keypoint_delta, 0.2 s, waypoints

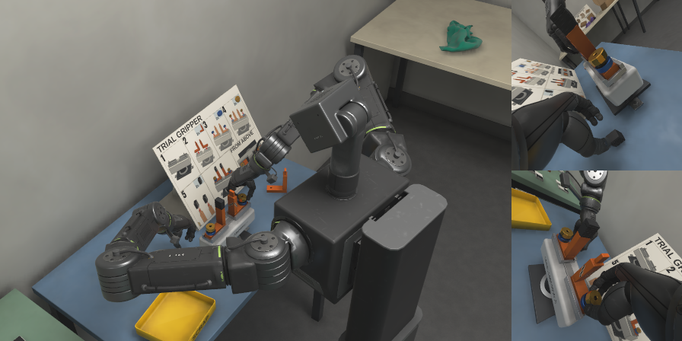R -46 1132 1205, 2 100 1, -100 2 4, 19, tips 14 25 104, 20 56 105, 5 56 104, -8 33 50, -18 33 45. L -216 1209 1099, 0 100 1, -58 0 -81, 28, tips 12 -19 104, 20 -60 105, 6 -59 105, -8 -34 55, -18 -33 49. Base. Camera 2035, 0 65 76, 100 1 0

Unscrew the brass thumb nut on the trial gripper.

R502499503480501506509500489t498506498i499495499m500497499r500501498l500501498 L500500500502500503497500496t500500500i500500500m500500500r500500500l500500499 B500500500
